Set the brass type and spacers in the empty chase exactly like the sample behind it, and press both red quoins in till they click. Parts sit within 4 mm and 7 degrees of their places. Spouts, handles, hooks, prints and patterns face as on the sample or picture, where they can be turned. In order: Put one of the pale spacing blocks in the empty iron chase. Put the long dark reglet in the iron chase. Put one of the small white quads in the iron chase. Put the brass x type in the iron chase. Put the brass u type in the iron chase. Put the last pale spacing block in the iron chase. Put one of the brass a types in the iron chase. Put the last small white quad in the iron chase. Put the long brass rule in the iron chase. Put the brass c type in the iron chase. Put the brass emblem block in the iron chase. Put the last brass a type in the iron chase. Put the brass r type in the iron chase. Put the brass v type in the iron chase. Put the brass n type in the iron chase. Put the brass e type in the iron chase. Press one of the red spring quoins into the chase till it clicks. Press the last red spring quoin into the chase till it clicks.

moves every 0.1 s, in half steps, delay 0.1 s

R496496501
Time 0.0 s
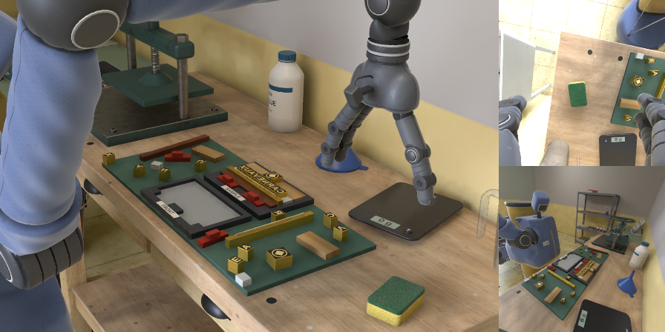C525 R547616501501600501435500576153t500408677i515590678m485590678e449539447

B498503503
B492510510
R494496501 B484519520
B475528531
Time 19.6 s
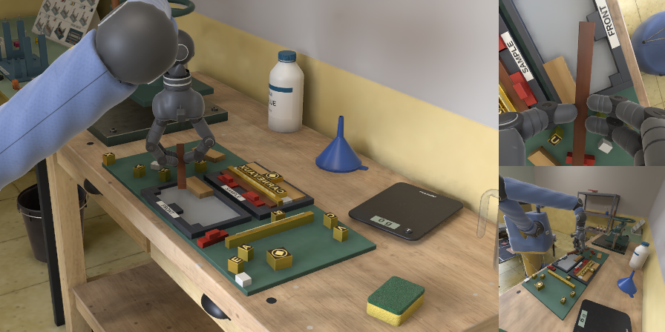C525 R462667614501600503402501478011t500482659i515516660m485515661e456573500

R511516403498452498500e495534413
R509512422495462497500e471496435
R504506446495474497500e460472460
R500502471498486498500e466470479
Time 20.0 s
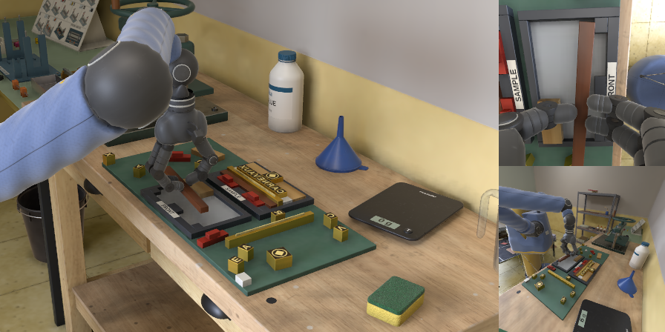C525 R464671595501600502414502449011t500482659i515516660m485515661e452575485

R499500488e478476493
R501500496e484480500
R500500498e486482503
R498498498e484480504
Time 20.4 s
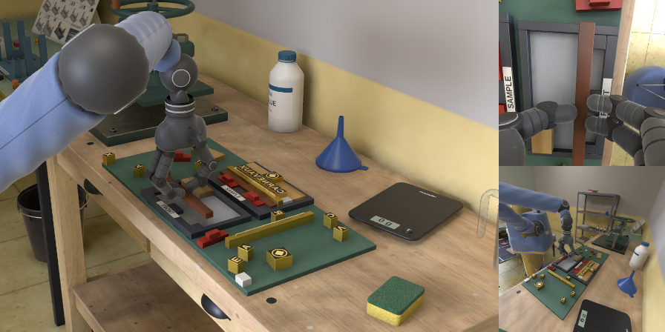C525 R465672593501600502416502446011t500482659i515516660m485515661e447569484

Re490486500
hold
hold
hold
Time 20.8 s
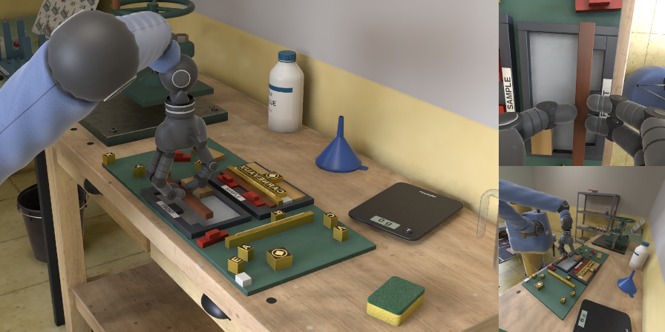C525 R465672592501600502416502446011t500482659i515516660m485515661e445567484

R498500500
R496508501497498497500
R497518503495498495500
R497520503493500495500
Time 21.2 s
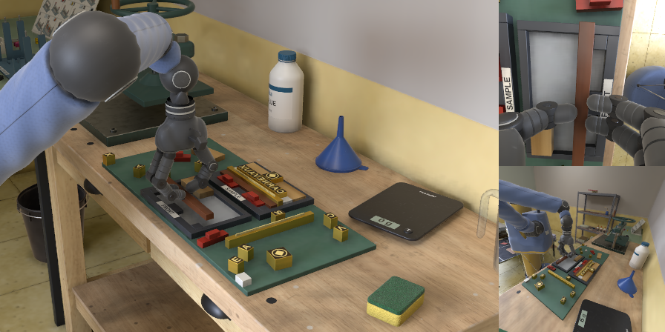C525 R465674593502600500416502445011t500482659i515516660m485515661e446566487

R497516503
R493508506
R490502509
R493502506504500501500
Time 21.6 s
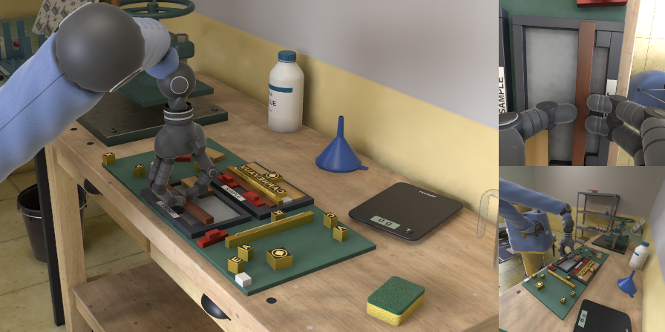C525 R464677594504600498416502445011t500482659i515516660m485515661e447565490

R496504499507500505500
R496504493507500505500
R494502493505500503500
R495500495
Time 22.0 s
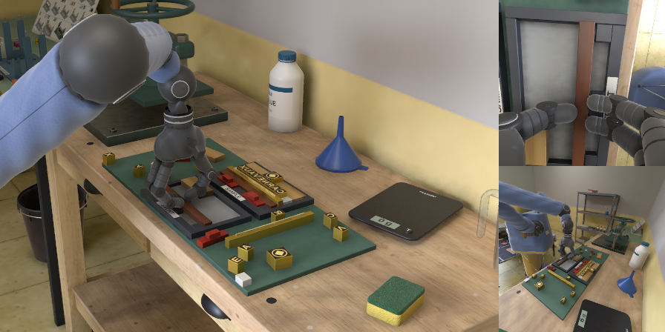C525 R464678594501600501416502445011t500482659i515515660m485515661e448569487

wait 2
R498500498t500508496i500494497m500493497
Rt500503499i500498499m500498499
Rt500499500i500501500m500501500
hold
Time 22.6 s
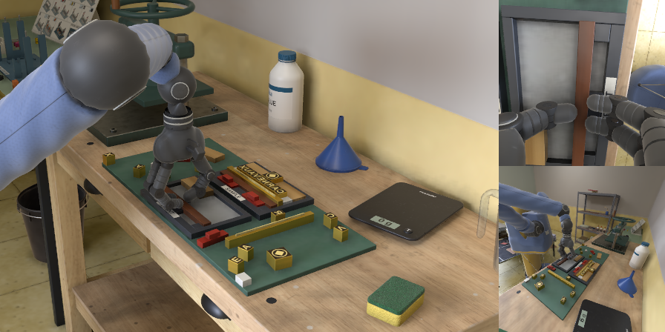C525 R463678594501600502416502445011t500482659i515515660m485515661e449570485

R498494498t500498500i500502500m500502500
R498484498t500496500i500504500m500504500
R499470496t500496500i500504500m500505500e473472498
R503460487e454454496
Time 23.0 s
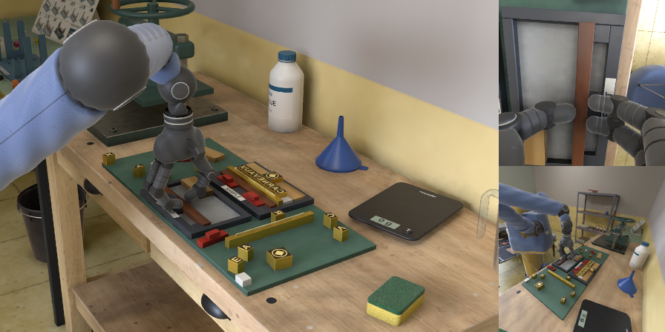C525 R463677593501600502416502445017t500479659i515518660m485518660e446568485

R517460457498500500500i500503500m500503500e453468472
R534466425498500502500e463494445
R550472394497500505500
R558472378
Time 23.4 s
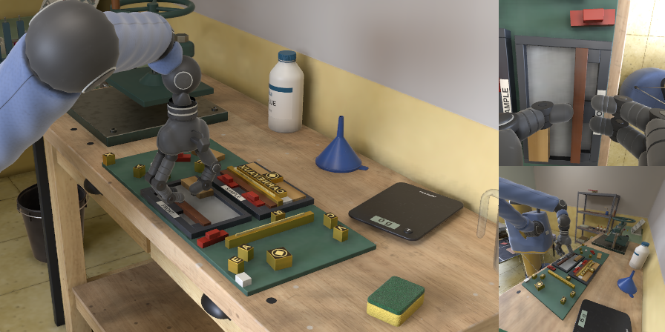C525 R468670582499600502416500445022t500477659i515521660m485522661e437564475

R559480372495500503500
R559486372495500503500
R561496371493502504500
R561504371e459488472
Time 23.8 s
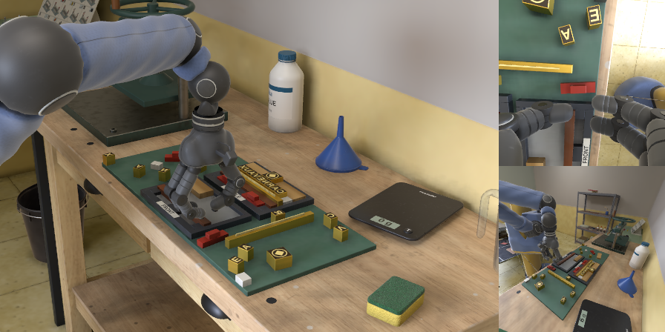C525 R481667556496600500416496445022t500477659i515522660m485522661e427565462

R558512378494500501500e450462497
R550514388494500501500e461464507
R541512411494500501500
R530512434
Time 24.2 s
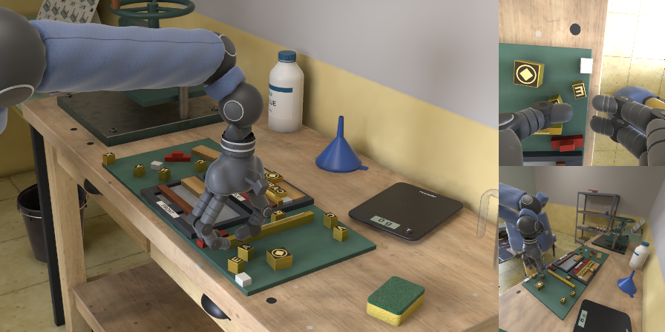C525 R493670532493600497416492446022t500477659i515522660m485522661e419559460

R518508461496500499500
R508502480
R501500494
R498502498
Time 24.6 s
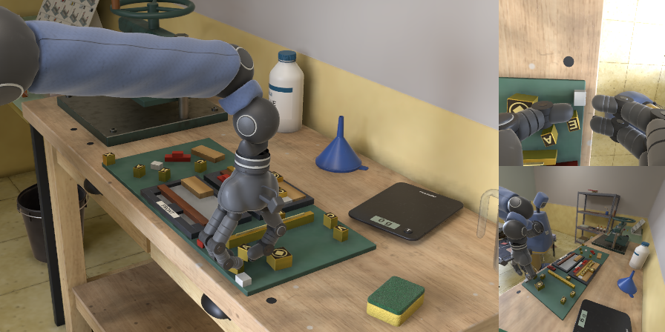C525 R496672525492600496416491446022t500477659i515522660m485522661e419559460

hold
hold
hold
R498510500
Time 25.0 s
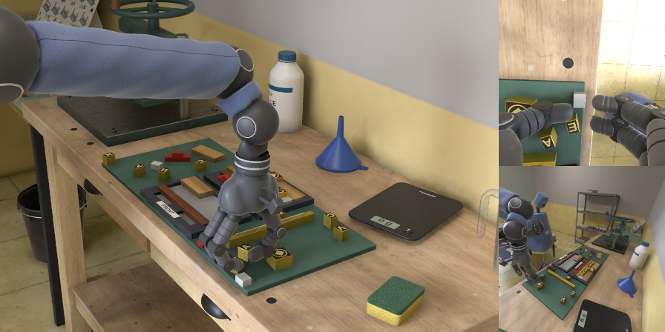C525 R496673525493600495416491446022t500477659i515522660m485522661e419559460

R498524500500498500500
R498532500
R498530498t500505500i500496500m500495500
R496522499t500506500i500495500
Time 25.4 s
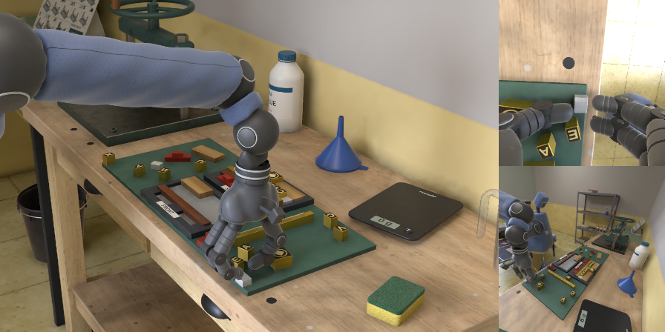C525 R497679525492600495417491445021t500478659i515521660m485521661e422562459

R496512499i500495500m500494500
R496504501t500504500i500495500m500494500
Rt500498500i500498500m500499500
R498498500t500500498i500498499m500498498
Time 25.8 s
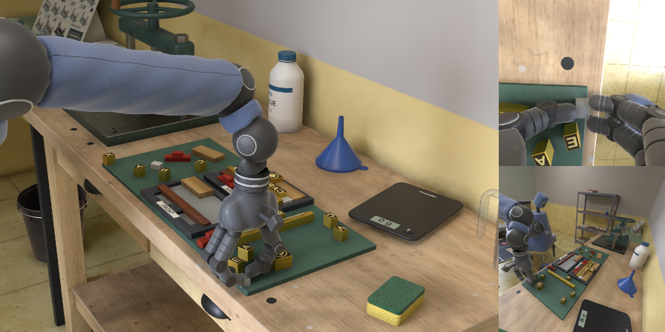C525 R496680525493600495417491446013t500482659i515517661m485517661e422563458

R498496500t500502498i500498498m500497498
R498494500t500503498
R498490500t500504499i500498499m500497499
Rt500504498i500497499
Rm500496499
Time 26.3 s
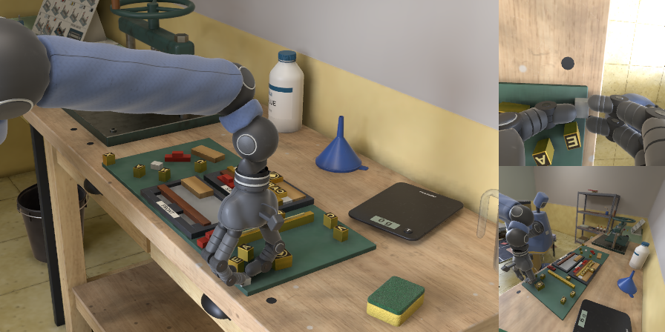C525 R496680525493600495417491445012t500482659i515516660m485516660e422563459

Rt500505497i500496498m500495498
hold
hold
R498490500t500506497i500495498m500494497
R498482500
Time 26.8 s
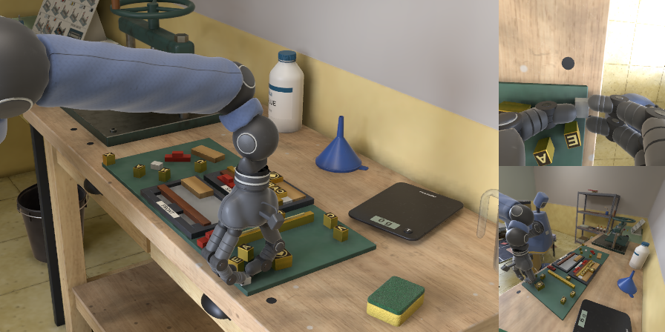C525 R496680525493600495417491445012t500482659i515516660m485516661e422563459

R498464500
R497452503
R488452517500510498500
R479462542500520498500
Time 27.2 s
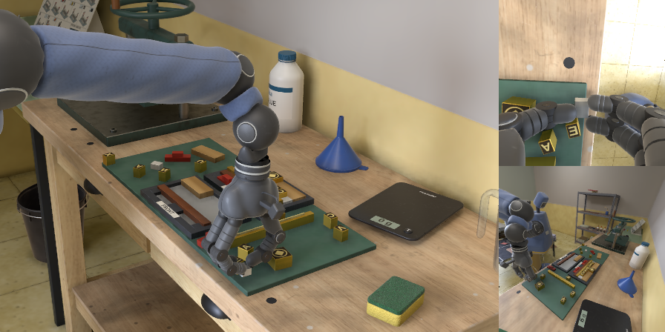C525 R496672525493600495416491446012t500482659i515516660m485516661e419559460

R466472577500538498500
R454478611500554498500
R445484629499562496500
R444486634499564496500
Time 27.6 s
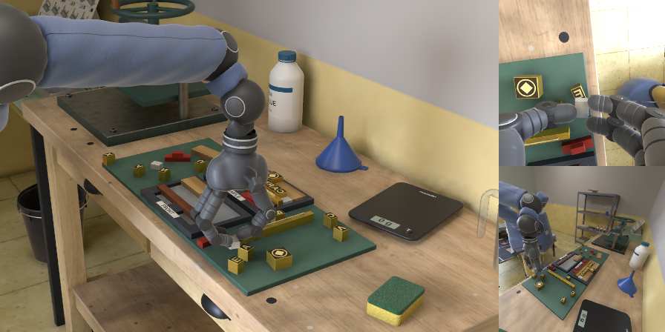C525 R489667543494600496404493474012t500482659i515516660m485516661e424561464

R442490634500566498500
R440494635502566500500
R442500632504564499500e560518556
R443504628504564499500
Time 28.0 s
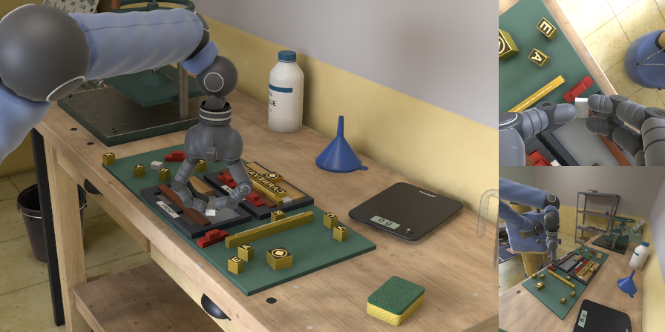C525 R478666571495600498402496520012t500482659i515516660m485516661e436563476

R443510628502564500500
R444514632502566500500
R447518627504562499500
R449520616504558501500
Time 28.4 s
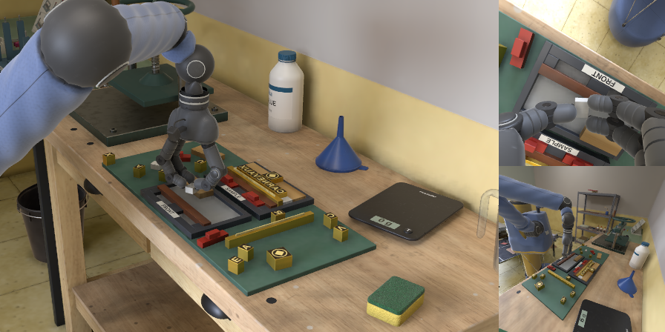C525 R467668598496600499421498562012t500482659i515516660m485516661e446562494

R457516592504546501500
R468512569504534501500
R481506541504522501500
R490502521
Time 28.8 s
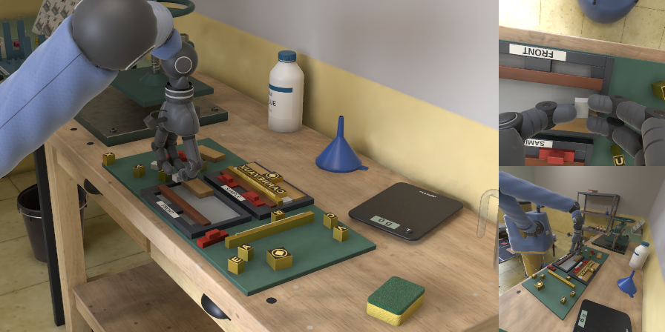C525 R459672616497600502443497582012t500482659i515516660m485516661e450562507

R495500507502504502500
R496502501
hold
hold
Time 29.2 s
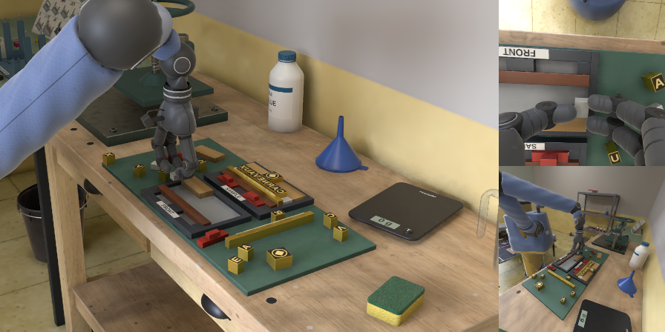C525 R458673617496600503446496584012t500482659i515516660m485516661e451563507

hold
R500504500
R502510500500498500500
R500518500
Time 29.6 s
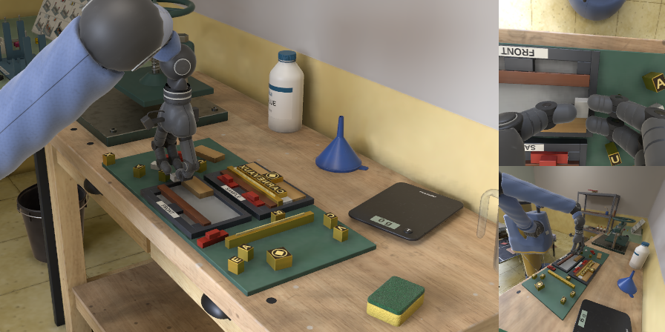C525 R459674617496600503445495584012t500482659i515516660m485516661e451564507

R498520498
R498518500500500498500
R498510502
R497504505
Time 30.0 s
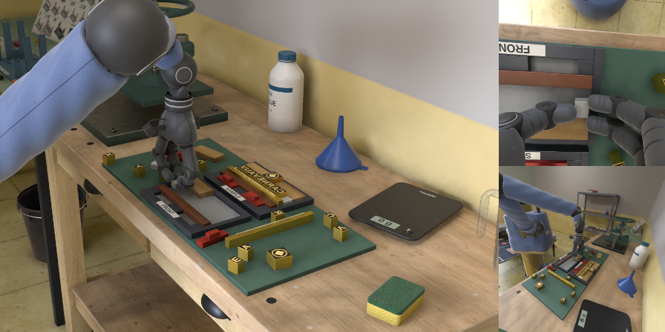C525 R459678618496600502445496583012t500482659i515516660m485516660e453565509

R497502505
R499500504
hold
Ri500496498m500496499
